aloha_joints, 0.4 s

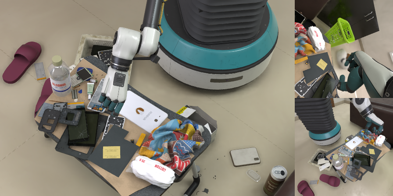R joints 46 20 31 1 -25 -7, 604 -506 456, -2 -34 -94, 100 -9 1, 18, tips 17 23 106, 17 70 107, 6 43 74, -10 40 66, -21 39 59. Torso joints 155. Camera 1507 -549 1716, -59 10 -80, 14 99 3
[0.806, 0.342, 0.533, 0.018, -0.432, -0.121, 0.19, 0.017, 0.023, 0.106, 0.017, 0.070, 0.107, 0.006, 0.043, 0.074, -0.010, 0.040, 0.066, -0.021, 0.039, 0.059, 0.155]

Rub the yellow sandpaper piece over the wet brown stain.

[0.778, 0.348, 0.624, 0.023, -0.483, -0.111, 0.19, 0.017, 0.023, 0.106, 0.017, 0.070, 0.107, 0.006, 0.043, 0.074, -0.010, 0.040, 0.066, -0.021, 0.039, 0.059, 0.140]
